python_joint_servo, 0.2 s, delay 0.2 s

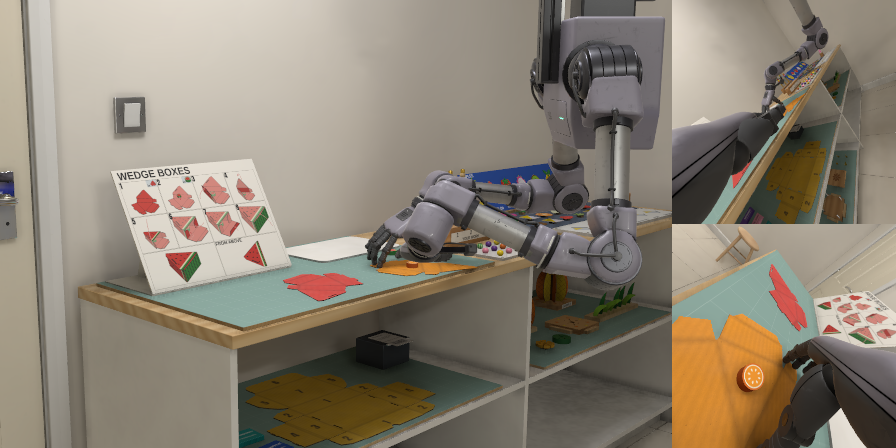R joints -19 28 120 28 -57 -26, 400 -356 821, 17 -21 -96, 82 57 2, 96, tips 15 -15 120, 26 107 123, 5 109 123, -17 110 119, -41 106 101. L joints -3 21 119 78 -94 -65, 355 168 875, 0 -34 -94, 0 94 -34, 28, tips 56 -104 74, 30 -140 101, 5 -153 102, -20 -144 98, -44 -120 88. Torso joints 472. Base. Camera 475 1899 1297, 4 -99 -17, -100 -4 0
right.servo_j([-0.331, 0.493, 2.091, 0.496, -0.992, -0.461])
right.gripper.move(0.096)
right.move_thumb(0.015, -0.015, 0.120)
right.move_index(0.026, 0.107, 0.123)
right.move_middle(0.005, 0.109, 0.123)
right.move_ring(-0.017, 0.110, 0.119)
right.move_little(-0.041, 0.106, 0.101)
left.servo_j([-0.060, 0.364, 2.078, 1.368, -1.644, -1.127])
left.gripper.move(0.028)
left.move_thumb(0.056, -0.104, 0.074)
left.move_index(0.030, -0.140, 0.101)
left.move_middle(0.005, -0.153, 0.102)
left.move_ring(-0.020, -0.144, 0.098)
left.move_little(-0.044, -0.120, 0.088)
torso.move(0.472)
base.move(0.000, 0.000, 0.000)

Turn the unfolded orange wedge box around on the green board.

right.servo_j([-0.297, 0.546, 2.072, 0.692, -1.020, -0.671])
right.move_middle(0.005, 0.110, 0.123)
right.move_ring(-0.016, 0.111, 0.119)
right.move_little(-0.040, 0.107, 0.100)
left.servo_j([-0.061, 0.367, 2.079, 1.370, -1.642, -1.127])
left.move_index(0.030, -0.143, 0.097)
left.move_little(-0.045, -0.122, 0.085)
